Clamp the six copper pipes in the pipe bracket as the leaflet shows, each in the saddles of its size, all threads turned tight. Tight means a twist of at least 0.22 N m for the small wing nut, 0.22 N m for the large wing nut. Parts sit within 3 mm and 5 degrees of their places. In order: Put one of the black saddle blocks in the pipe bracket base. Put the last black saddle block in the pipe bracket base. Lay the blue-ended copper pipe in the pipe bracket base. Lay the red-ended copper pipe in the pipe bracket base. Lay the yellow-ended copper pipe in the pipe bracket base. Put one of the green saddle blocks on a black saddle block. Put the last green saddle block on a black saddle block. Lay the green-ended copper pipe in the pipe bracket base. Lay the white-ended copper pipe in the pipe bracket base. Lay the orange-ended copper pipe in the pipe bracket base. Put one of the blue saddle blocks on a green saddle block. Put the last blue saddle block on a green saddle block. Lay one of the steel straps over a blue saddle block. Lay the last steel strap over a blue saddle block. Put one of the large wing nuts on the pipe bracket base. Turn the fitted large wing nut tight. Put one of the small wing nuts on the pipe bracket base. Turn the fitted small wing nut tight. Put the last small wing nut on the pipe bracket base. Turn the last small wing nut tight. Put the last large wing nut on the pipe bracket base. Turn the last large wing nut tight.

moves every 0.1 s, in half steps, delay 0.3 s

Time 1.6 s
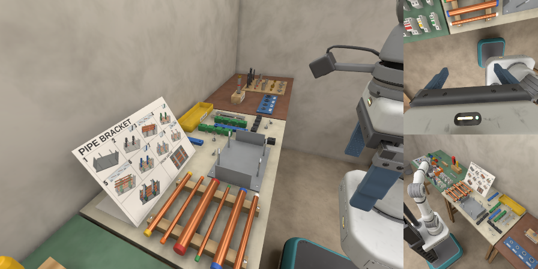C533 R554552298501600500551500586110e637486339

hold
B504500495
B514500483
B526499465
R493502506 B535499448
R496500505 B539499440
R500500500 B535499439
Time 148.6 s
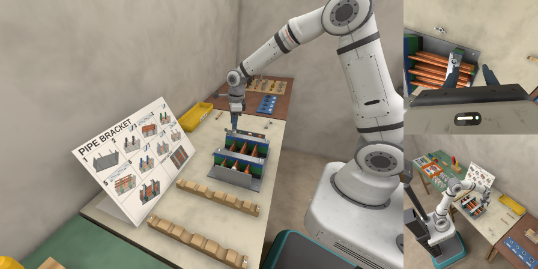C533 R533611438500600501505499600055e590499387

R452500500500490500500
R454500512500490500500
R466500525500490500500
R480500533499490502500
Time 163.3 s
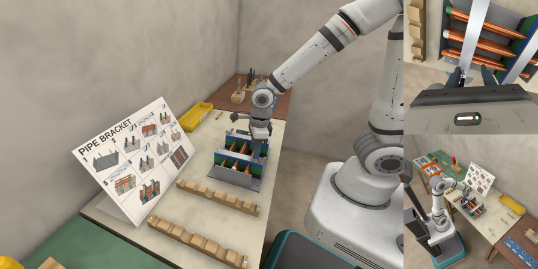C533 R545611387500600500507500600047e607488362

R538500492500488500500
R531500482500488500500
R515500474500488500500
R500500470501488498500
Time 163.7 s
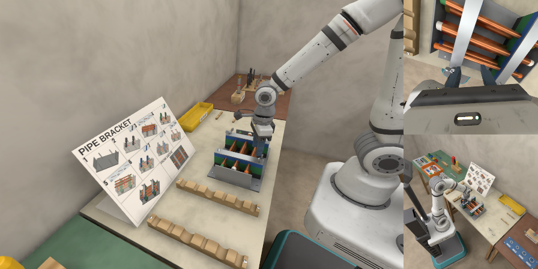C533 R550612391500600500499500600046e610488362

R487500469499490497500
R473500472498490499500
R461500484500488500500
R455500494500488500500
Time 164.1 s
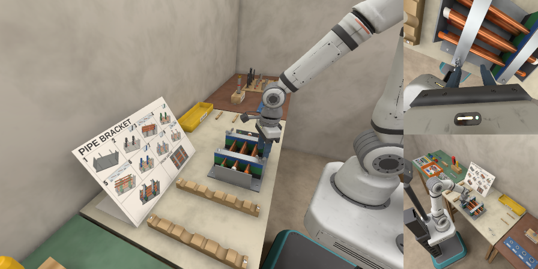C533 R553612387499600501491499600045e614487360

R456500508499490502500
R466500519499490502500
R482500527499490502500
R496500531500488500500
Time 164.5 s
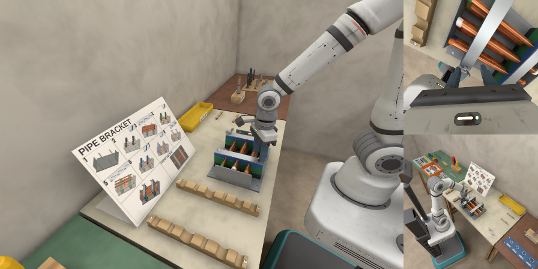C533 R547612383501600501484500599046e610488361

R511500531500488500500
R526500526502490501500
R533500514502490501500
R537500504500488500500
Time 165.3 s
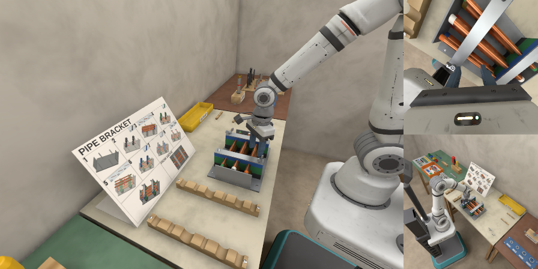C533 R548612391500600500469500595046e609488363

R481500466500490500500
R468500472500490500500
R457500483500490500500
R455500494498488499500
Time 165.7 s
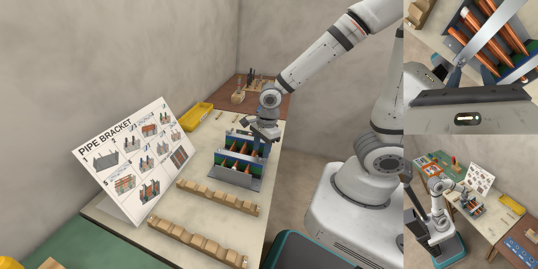C533 R551612386500600500462500592046e612487361

R464500509499488502500
R476500521499490502500
R489498528499490502500
R500500532500490500500
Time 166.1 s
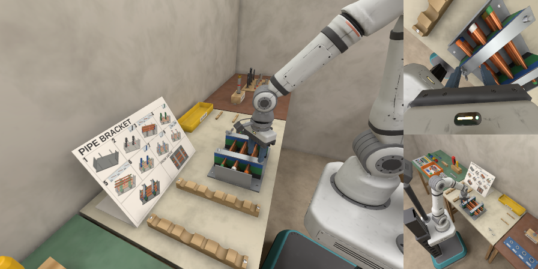C533 R544612382501600500455500589046e607488361

R518500531502488501500
R529500525502488501500
R535500514500488500500
R536500502500490500500
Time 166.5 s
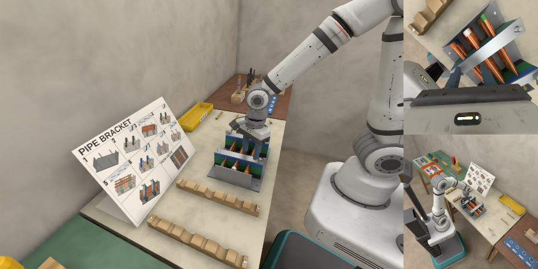C533 R541612387500600499448501586047e605489363

R528500485500490500500
R517500475501488498500
R505500467501488498500
R492500462501488498500
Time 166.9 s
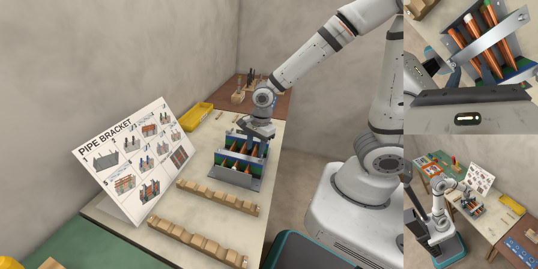C533 R547612390499600500442500581046e608488363

R478500463500488500500
R466500471500490500500
R461500484498490499500
R462500497498490499500
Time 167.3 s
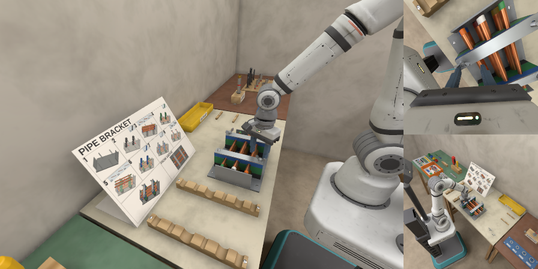C533 R549612385500600500437500577046e610488361

R471500512499490502500
R478500523499488502500
R493500532499488502500
R506500537500488500500
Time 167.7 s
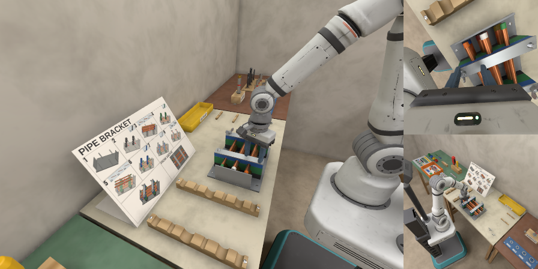C533 R542612381501600500430501572048e606489361

R522500531502490501500
R530500523502490501500
R533500509500488500500
R529500497500488500500
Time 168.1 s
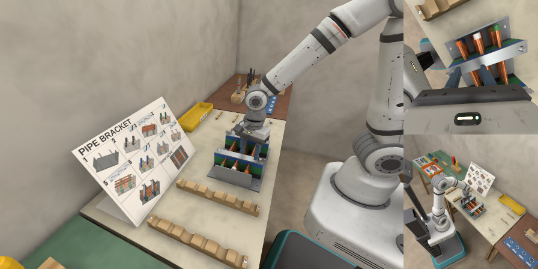C533 R540613386500600499425501566047e604489363

R523500481500488500500
R517500470501490498500
R506500464501490498500
R497500464500490500491
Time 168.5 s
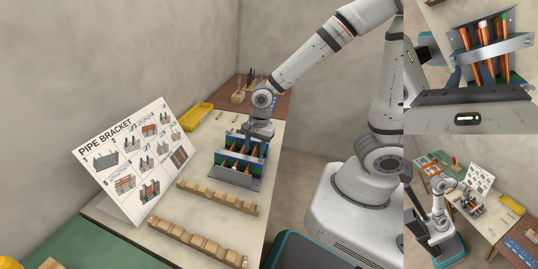C533 R545613388500600500420500560045e607488363

R500502474500492500500
R509504482498496499478
R509504489500492500500
R506504492499488502500
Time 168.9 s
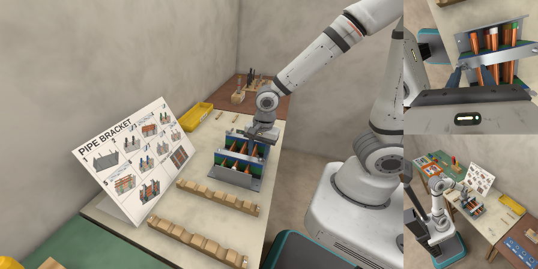C533 R547613384500600500416500555046e609488361

R502502494499490502500
hold
hold
hold
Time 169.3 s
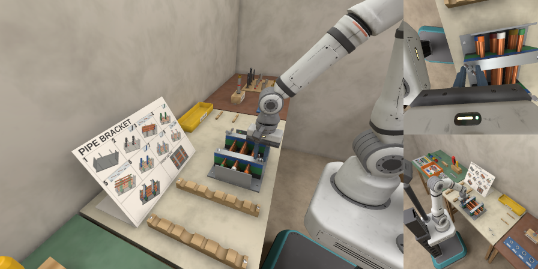C533 R549613380500600500413500550022e611488360

R500500500500542500500
R500500500500584500500
R500500500500610500500
R500500500498608499500
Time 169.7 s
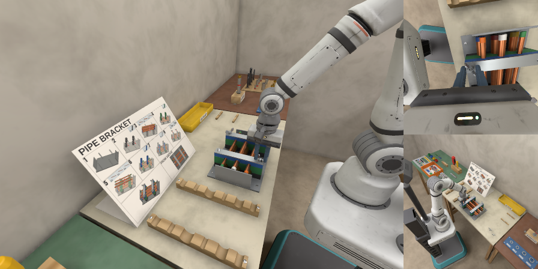C533 R549613380500600500412500547022e611487360

R500500500498590499500
R500500500500566500500
R500500500500546500500
R500500500500532500500
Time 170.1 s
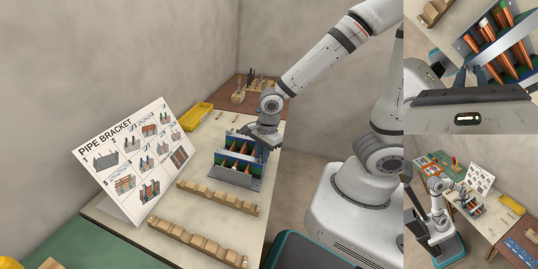C533 R549613380500600500457500590024e611488360

R500500500500520500500
hold
hold
hold
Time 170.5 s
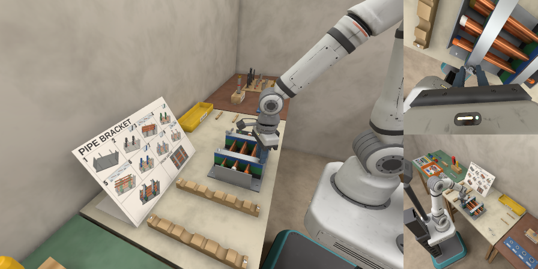C533 R549613380500600500491500600025e611488360

R500500500500488500505
R500500500500474500500
R500500500500478500500
hold
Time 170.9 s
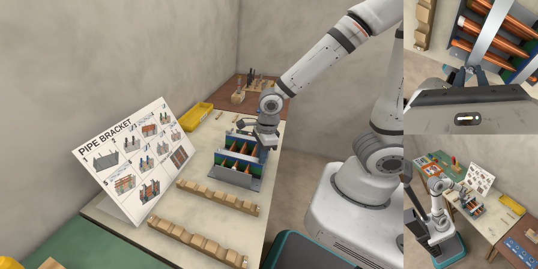C533 R549613380500600500494500600025e611488360

hold
hold
hold
R501478503
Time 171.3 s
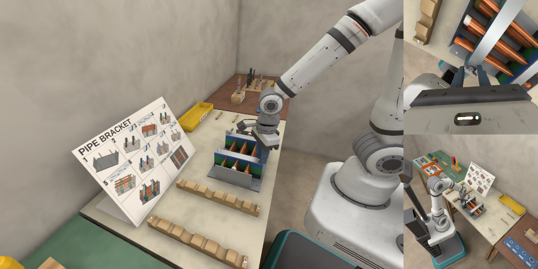C533 R549614380500600500481500598030e611488360

R504460510500500500503
R519462543
R535480577500502500507
R546494603500504500500
R550496609500504500503
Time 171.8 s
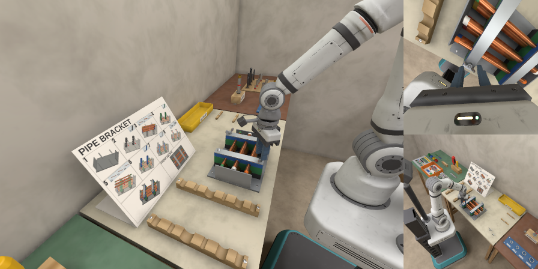C533 R550609381500600500481500598030e614487359

R552498610
R551500612503502499504
R553502614503502499500
R553502614503504499503
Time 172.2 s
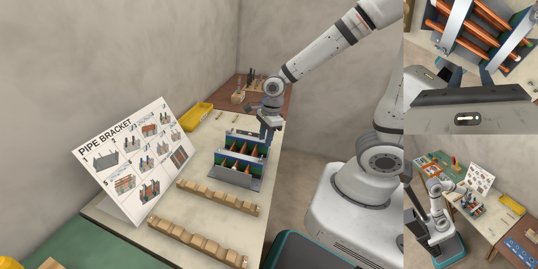C533 R559607401500600499483501599040e617487361

R553500614
R551500612501502498504
R551500612501502498500
R551502612501504498500
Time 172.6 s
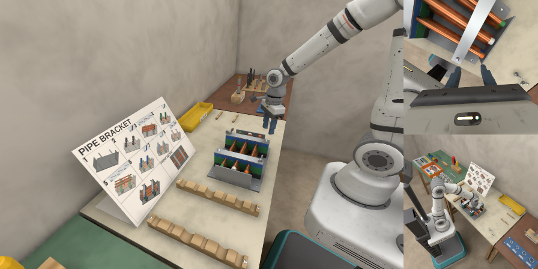C533 R569607423499600500485500599047e615488368

R551510612
R550518611503502499503
R548532608503502499500
R548546604502504501500
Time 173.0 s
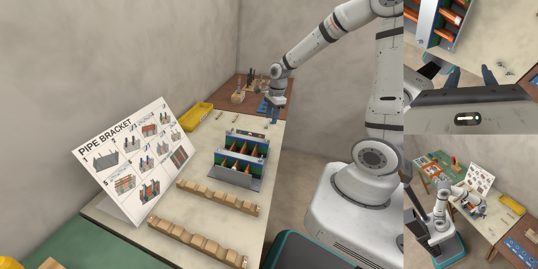C533 R579607445500600499487501599051e614490379

R546558599500504500500
R543564595
R539564589501502498500
R536560582503502499500
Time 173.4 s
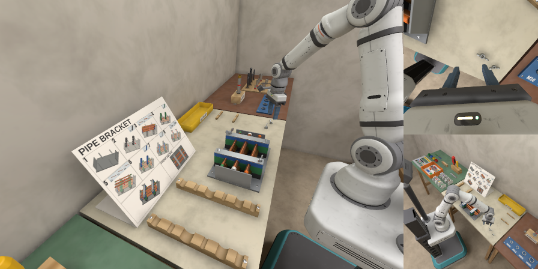C533 R589614466499600500489500599054e613496395

R526546563
R517530542
R509514519
hold
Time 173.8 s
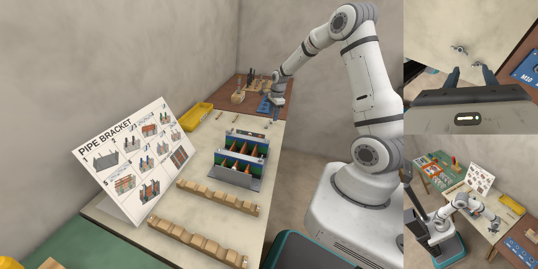C533 R596626483500600500491500600054e613506412

R500500500
R498498499500502500500
hold
hold
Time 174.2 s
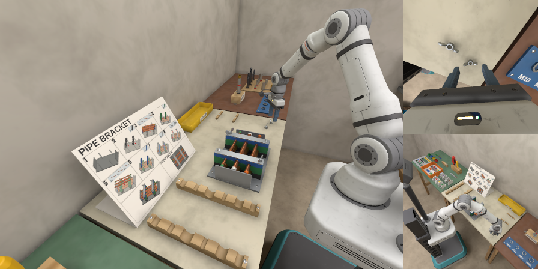C533 R598629487500600500491500600054e614510417

R498510499
R496520500
R496528500
R498528499
